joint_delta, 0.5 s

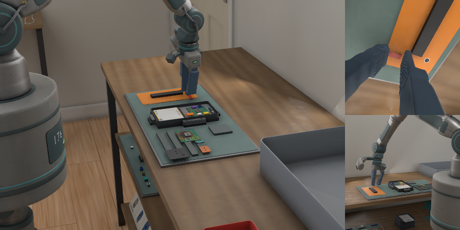R joints -41 58 83 14 36 5, 490 454 41, -6 14 -99, -41 90 16, 24. Torso joints 232. Base. Camera 574 -1356 706, -7 92 -39, 100 6 -4

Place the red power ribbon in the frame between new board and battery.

R487514459422560236500 B500500500
